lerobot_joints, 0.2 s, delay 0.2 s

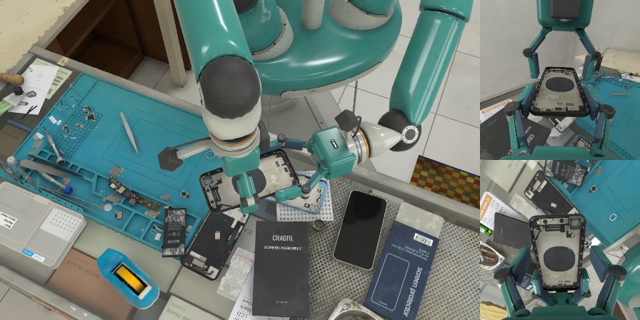R joints 7 25 72 -20 81 86, 519 -350 159, 0 0 -100, -100 0 0, 90. L joints -28 63 78 99 57 -138, 520 -296 154, 0 -100 0, -100 0 0, 75. Torso joints 443. Camera 849 -438 802, -49 14 -86, 33 94 -4
{"right_j1.pos": 7.2, "right_j2.pos": 25.2, "right_j3.pos": 72.1, "right_j4.pos": -20.1, "right_j5.pos": 80.8, "right_j6.pos": 85.8, "right_grip.pos": 94, "left_j1.pos": -28.5, "left_j2.pos": 62.8, "left_j3.pos": 77.7, "left_j4.pos": 98.7, "left_j5.pos": 56.6, "left_j6.pos": -138.0, "left_grip.pos": 78, "t1.pos": 443.3}

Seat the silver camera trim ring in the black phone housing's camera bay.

{"right_j1.pos": 6.2, "right_j2.pos": 24.4, "right_j3.pos": 68.8, "right_j4.pos": -20.0, "right_j5.pos": 84.9, "right_j6.pos": 85.4, "right_grip.pos": 94, "left_j1.pos": -28.5, "left_j2.pos": 62.8, "left_j3.pos": 77.8, "left_j4.pos": 98.8, "left_j5.pos": 56.6, "left_j6.pos": -138.1, "left_grip.pos": 68, "t1.pos": 443.3}
